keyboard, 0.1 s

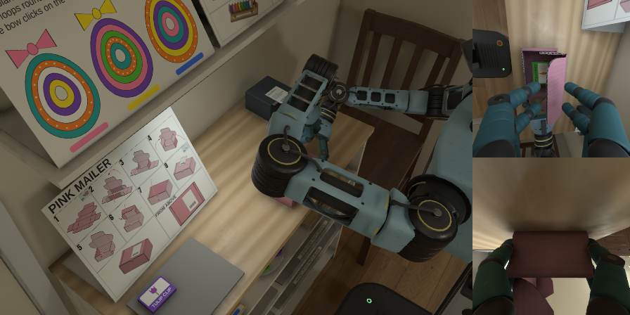R 194 1029 953, -47 58 -66, 82 1 -57, 101, tips 19 -60 132, 19 57 133, -19 58 133, -19 -62 131. L 147 860 891, -17 98 12, -81 -21 55, 34, tips 18 27 131, 19 -24 130, -19 -24 131, -19 25 131. Base. Camera 1066, 0 73 68, 100 1 0

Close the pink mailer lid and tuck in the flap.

R> x15 L> a6 f3 w5 k1 l1 x2
